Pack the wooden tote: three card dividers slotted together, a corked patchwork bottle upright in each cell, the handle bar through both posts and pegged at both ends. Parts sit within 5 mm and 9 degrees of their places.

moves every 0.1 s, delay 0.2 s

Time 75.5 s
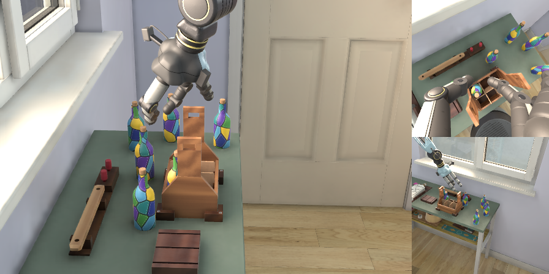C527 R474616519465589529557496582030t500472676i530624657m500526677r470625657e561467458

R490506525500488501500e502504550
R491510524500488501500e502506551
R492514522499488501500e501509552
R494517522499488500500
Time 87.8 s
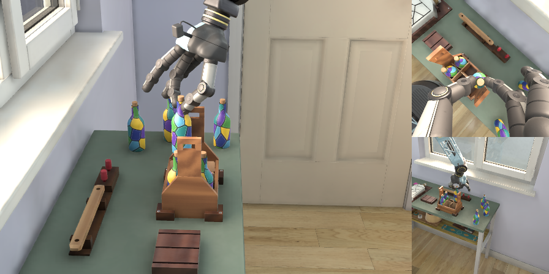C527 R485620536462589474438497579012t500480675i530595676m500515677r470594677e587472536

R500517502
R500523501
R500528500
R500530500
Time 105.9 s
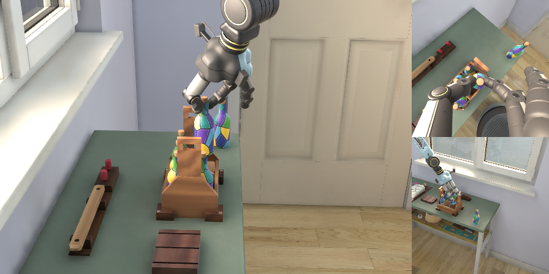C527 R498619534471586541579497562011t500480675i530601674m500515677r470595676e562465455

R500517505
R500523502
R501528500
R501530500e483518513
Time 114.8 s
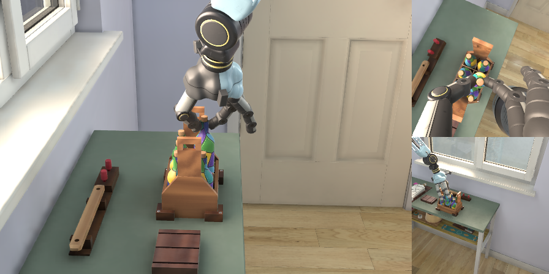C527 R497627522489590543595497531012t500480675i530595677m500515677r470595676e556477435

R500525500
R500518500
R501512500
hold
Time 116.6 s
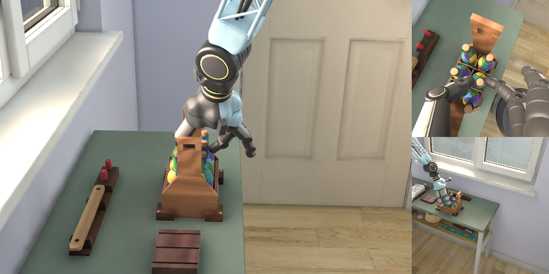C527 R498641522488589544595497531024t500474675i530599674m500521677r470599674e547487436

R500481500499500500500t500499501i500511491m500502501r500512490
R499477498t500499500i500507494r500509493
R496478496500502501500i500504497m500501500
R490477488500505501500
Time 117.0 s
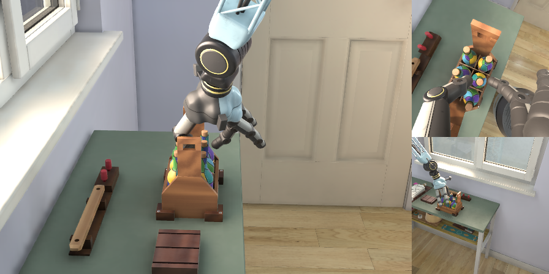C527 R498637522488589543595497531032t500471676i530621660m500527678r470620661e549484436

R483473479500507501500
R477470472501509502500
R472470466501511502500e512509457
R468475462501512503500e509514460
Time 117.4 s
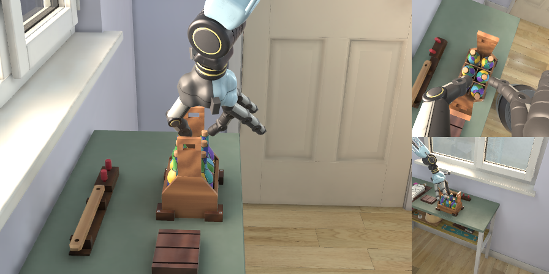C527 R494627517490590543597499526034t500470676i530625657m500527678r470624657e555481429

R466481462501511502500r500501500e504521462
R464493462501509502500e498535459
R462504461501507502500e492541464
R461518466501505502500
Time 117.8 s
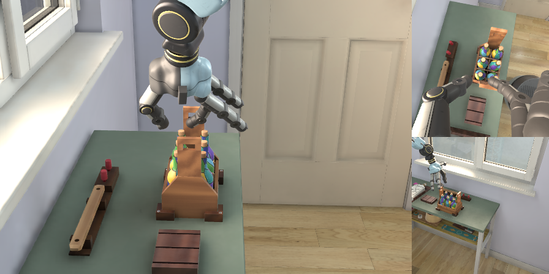C527 R482616503493589545599502510034t500470676i530625657m500527678r470625657e558486412

R462527473500504501500
R463536480500503501500
R464540485500502501500
R466544490500501501500
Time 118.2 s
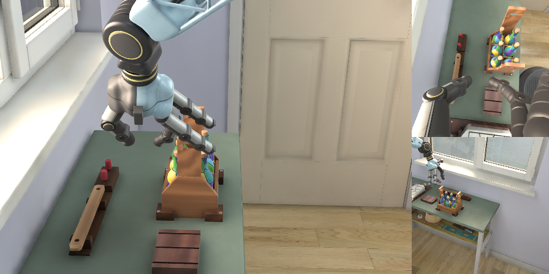C527 R466621488496588547600504501034t500470676i530625657m500527678r470624658e553503401

R467545495500501501500
R469546499
R470544501499501501500
R476537503e483540513
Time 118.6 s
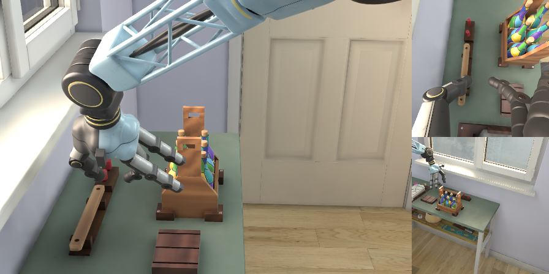C527 R452638483497588548600504498034t500470676i530625657m500527678r470624658e544523402

R482527504e490535506
R491515502
R497505501500500502500
hold
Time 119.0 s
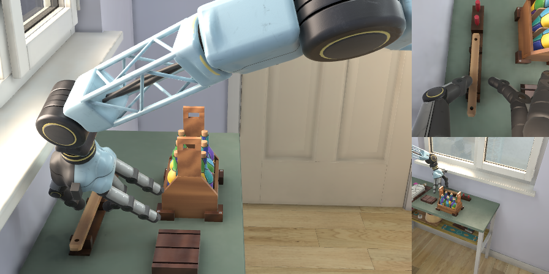C527 R442654483498588547600504497034t500470676i530625657m500527678r470624658e537540407

hold
R497505501
R495510501e497513502
R494513501e496521501
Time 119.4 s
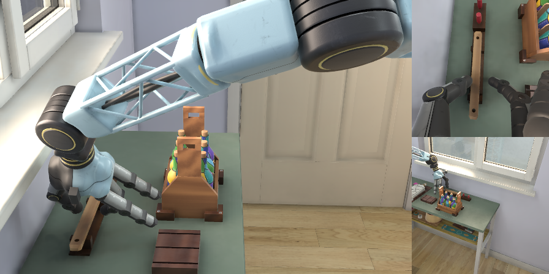C527 R441655484496588547600506497034t500470676i530625657m500527678r470624658e536542407

R494513501t500502500m500498500e498520500
R495512501t500505500m500494500e497516502
R497511501
R498507500t500505500m500494500
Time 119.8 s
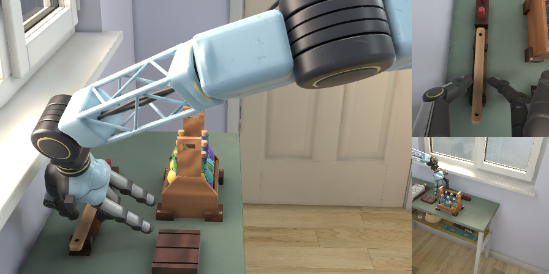C527 R438660484497588547600506497034t500470676i530625657m500527678r470624658e535548407

Rt500505500m500494500
Rt500505500m500494500
Rt500501500m500499499
R501498500t500508497i500498501m500487494r500499501
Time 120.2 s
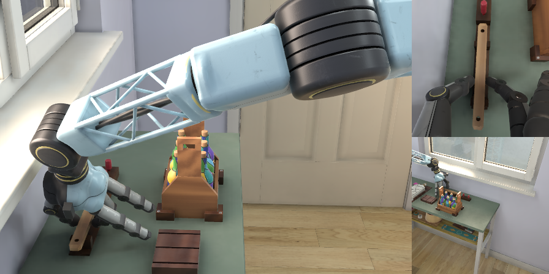C527 R437663484497588547600506497021t500476676i530625657m500520678r470624658e535552408

R505493500t500516493i500495504m500474488r500496504
R509487499t500522490i500493506m500466483r500492507
R514483497i500492506r500491507
R517480495i500492506r500492506
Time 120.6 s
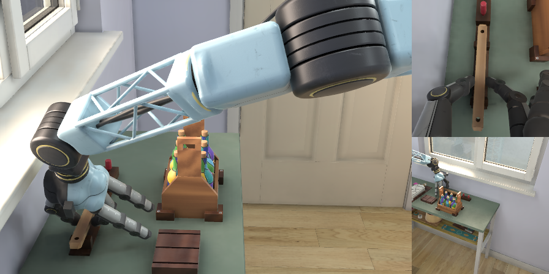C527 R438662484496588547600506497017t500478675i530622659m500518677r470622659e535550408

R525478488i500492506r500492506e518481474
R532476482500500499500i500492505r500492505e525484465
R536475476i500492505e529480463
R537474475i500492505e530473467
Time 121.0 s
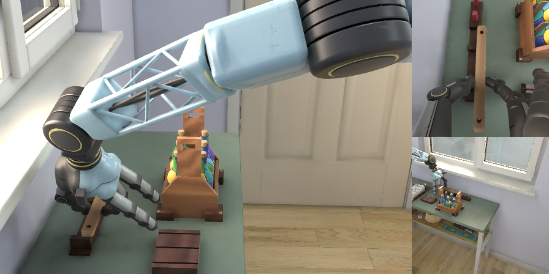C527 R445654482496588547600506497016t500479675i530613667m500518677r470612667e540542401

R538475475i500492505r500495503e532473468
R539476474i500493504r500493504
R539476473
R540477476e538483469
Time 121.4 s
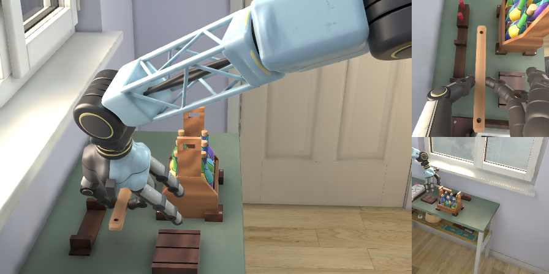C527 R460644472496588547600506497016t500479675i530603673m500518677r470605671e552531387

R541476481e539489469
R540477486e536486475
R534481495
R526487501
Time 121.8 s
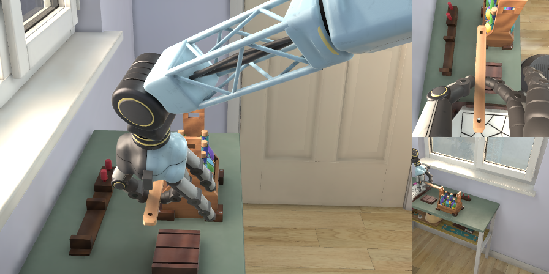C527 R477635462496588547600506497016t500479675i530599675m500518677r470599675e568523374

R514494503
R505498501
hold
hold
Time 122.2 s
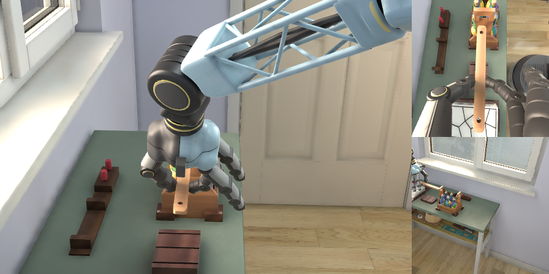C527 R488629461496588547600506497016t500479675i530599675m500518677r470599675e576516370

hold
R500500502502501499500
R500500505503501499500
R500501506504501499500
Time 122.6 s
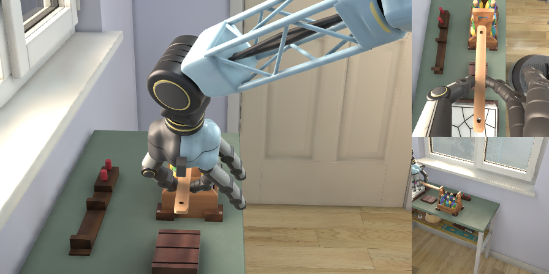C527 R488629461497588547600505497016t500479675i530599675m500518677r470599675e576517370

R500501509503501499500
R500500516502501499500
R501500526
R501500533
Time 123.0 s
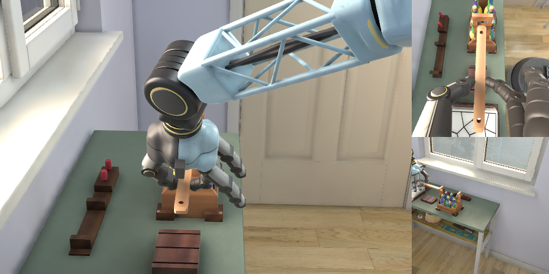C527 R488629464499586551600504496016t500479675i530599675m500518677r470599675e576521369

R501500535
R501499535
R502499535
R502499535
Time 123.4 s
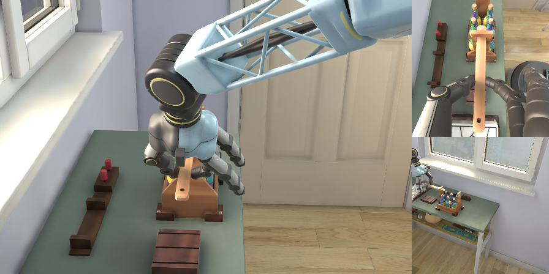C527 R488629476500586551600503495016t500479675i530599675m500518677r470599675e569520374

R501500534
R501500527
R500500519
R500499509
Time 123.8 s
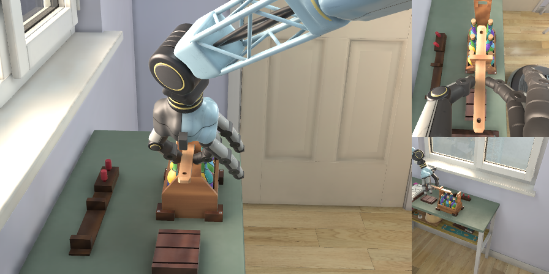C527 R489629490500586551600503495016t500479675i530599675m500518677r470599675e562517382

hold
hold
R501500501500500501500t500515494i500499500m500474489r500499500
R502501502t500505498m500491497
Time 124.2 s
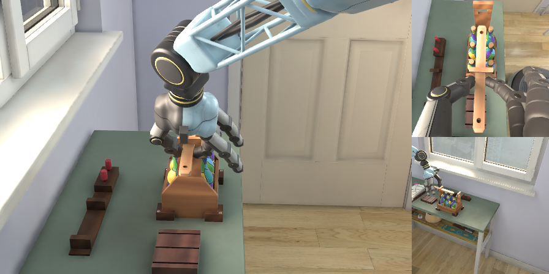C527 R489629495499586551600504495016t500479675i530599675m500518677r470599675e560516385

Rt500499500i500501500m500500501r500501500
Ri500501500m500501500r500501500
hold
R500500501t500499500m500500499
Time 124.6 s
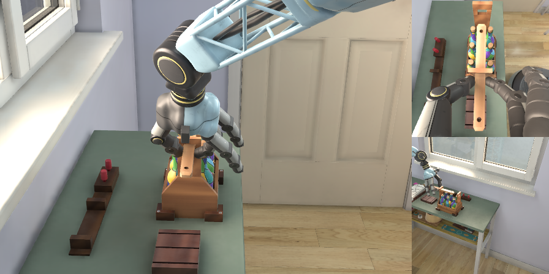C527 R489629496499586551600504495018t500478675i530598675m500519678r470599675e560515385

Rt500497500m500502499
Rt500493500i500508495m500507499r500508495
Rt500493500i500514491m500507500r500514491
Rt500496501i500520487r500519487
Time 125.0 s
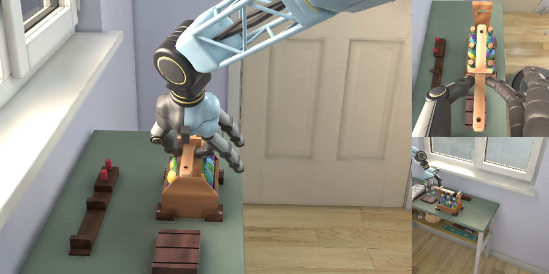C527 R489629496499586551600504495022t500476675i530599675m500521678r470599675e560515385

Ri500516489m500502501r500515489
Ri500511491r500511491
Ri500506495r500507494
R500500498i500504496
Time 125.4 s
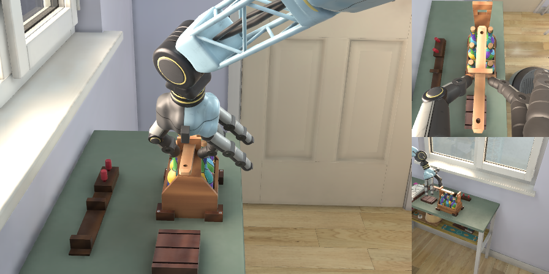C527 R489629496499586551600504495034t500470676i530618663m500527678r470617663e560516385

R500500492
R499500485i500504496
R499499476500500499500
R499499470
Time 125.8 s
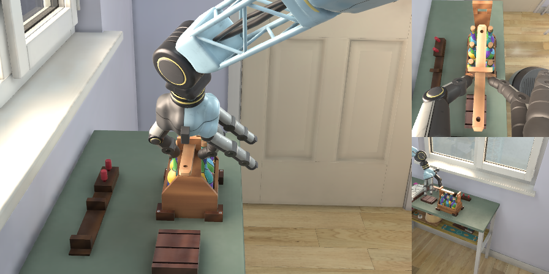C527 R489629494499586551600504495034t500470676i530621660m500528678r470624657e560516385

R499499468
R499499469t500503500i500504497m500497500
R499500474t500506500m500495500
R499500480m500495500
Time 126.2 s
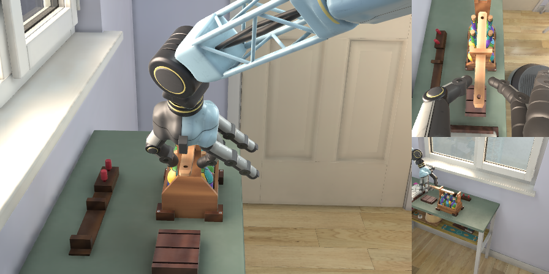C527 R489629483499586551600504495034t500470676i530621660m500528678r470624657e566518378

R500500490t500505500m500495500
Rt500505500m500495500
R500500501t500505500m500495500
Rt500501500m500498500
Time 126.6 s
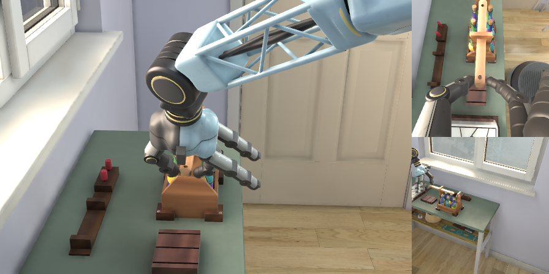C527 R489629475499586551600504495024t500476676i530625657m500522678r470624657e570519374

Rt500504498i500499501m500493497r500499501
R500500502t500508497i500494505m500487495r500494505
R500500508t500512495i500493506m500482492r500493506
R501500515i500492506m500483493r500492506
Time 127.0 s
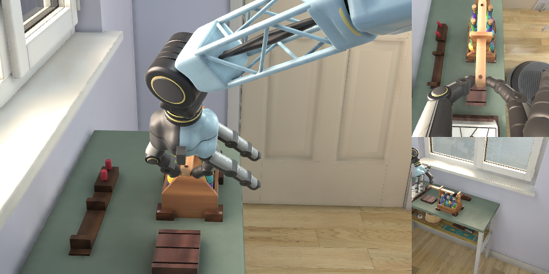C527 R489629475499586551600503495019t500478676i530625657m500520679r470624657e570519374

R501500519i500492506m500483493r500492506
R501500517i500492506r500492506
R501500510i500492505r500492505
Ri500492505r500492505
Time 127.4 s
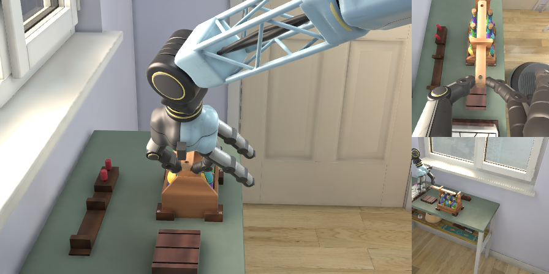C527 R489629480499586551600503495017t500479675i530615664m500519678r470615665e568518377

Ri500492505r500492505
Ri500492505r500492505
R500500501i500492505r500492504
R499500504499501501500
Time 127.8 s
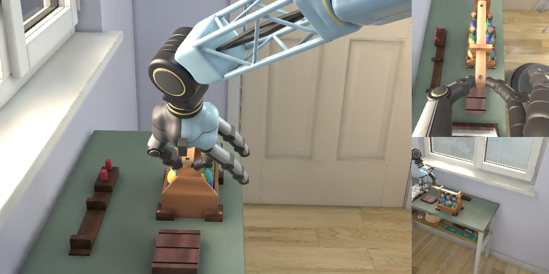C527 R489629482499586551600503495017t500479675i530606671m500519678r470605671e566518378

R499501507i500497501r500496502
R500501511i500499500r500497501
R501501514
R501500516i500497501r500498501
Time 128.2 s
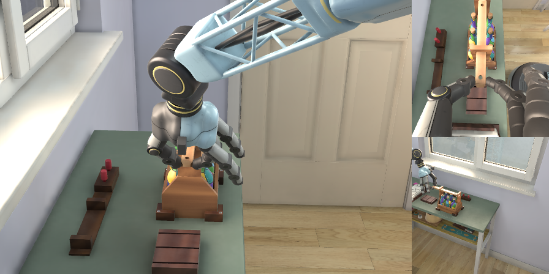C527 R489629484499586551600504494017t500479675i530598675m500519678r470597675e565517379

R500500518
R500499518
R500500517
R500500513
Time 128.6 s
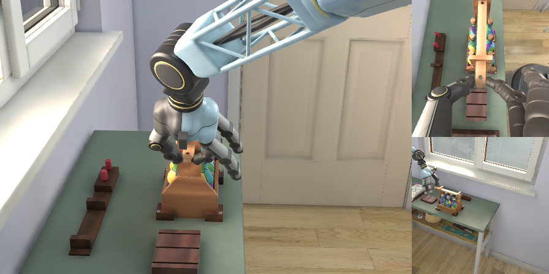C527 R489629490499586550600504494017t500479675i530595676m500519678r470595676e562516383

R501500509
hold
hold
hold
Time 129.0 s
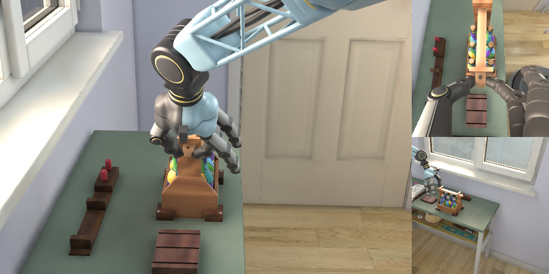C527 R489629495499586550600504494017t500479675i530595676m500519678r470595676e559515386

R500500500501500500500t500507498m500488496
Rt500502499m500497499
Rt500499500m500501500
hold
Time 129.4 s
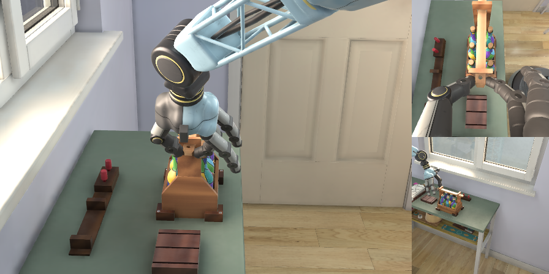C527 R489629496499586551600504494017t500479676i530595676m500519678r470595676e559515386

Rt500499500
Rm500501500
Rt500496500m500504500
Rt500493500i500512494m500507500r500512494
Ri500517491r500517491
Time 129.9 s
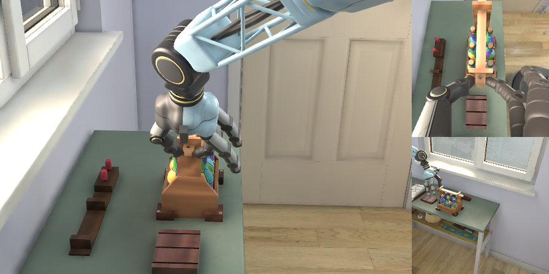C527 R489629496499586551600504494022t500477676i530595676m500522678r470595676e560516386

Ri500517490r500520487
R500496499t500503500i500520485m500497500r500520485
R500487496t500503499i500514489m500495499r500513490e505498496
R498478494499499500500t500501500i500510492m500500501r500509493
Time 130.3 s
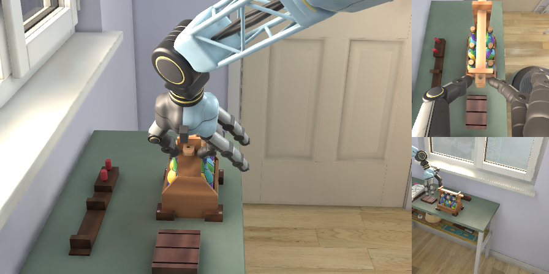C527 R489629496499586551600504494034t500471676i530612667m500528678r470613666e559516386

R491472497499495499500t500502500m500499500
R481471503499490498500t500503500i500500501m500495499r500499500
R467474513499486498500t500499500i500499500m500499500r500499500
R458481521499484497500t500501500m500498500
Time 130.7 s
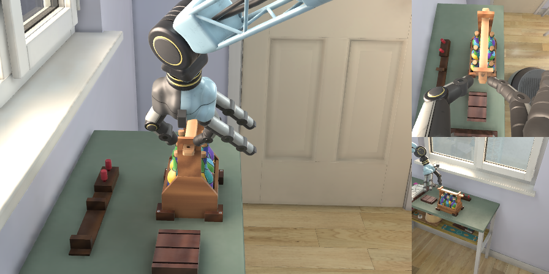C527 R487620494498586550600503499028t500473676i530625657m500525678r470625657e562511385

R452491527499482497500i500502498m500501501r500502499
R451502529499481498500t500501500r500501500
R454513529498480498500i500505496m500501500
R457523530498480498500i500504496r500499501
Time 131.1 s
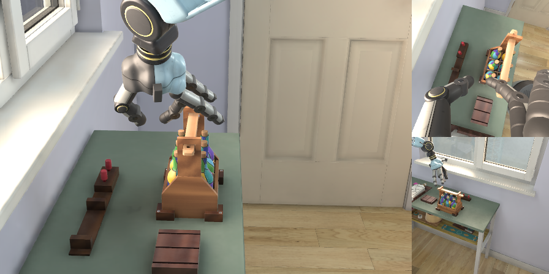C527 R469614503490587548598499522025t500474675i530621660m500523678r470625656e556505397

R461532530498481498500i500502498
R466538528499483499500
R471543527499486500500
R476546526499488500500
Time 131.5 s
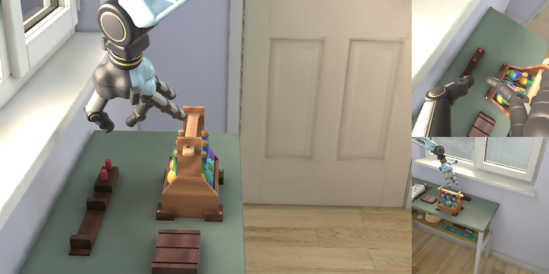C527 R452623515482589542588495547026t500475675i530625657m500524678r470625657e543505417

R481548526499491500500
R485547524499494500500
R491541519499497500500
R495530513499498501500
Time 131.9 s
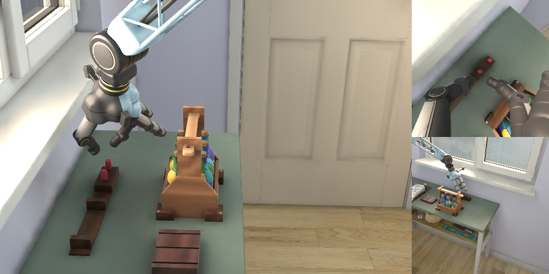C527 R442642525478589539580494560026t500475675i530625657m500524678r470625657e532514435

R498516506
hold
hold
hold
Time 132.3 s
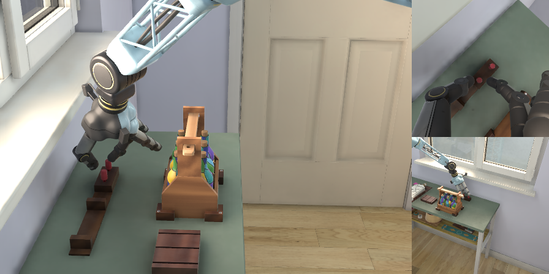C527 R440652530476590537578495562026t500475675i530625657m500524678r470625657e528522444

R501505500
R502510499
R502515499
R501514500t500501500m500498500
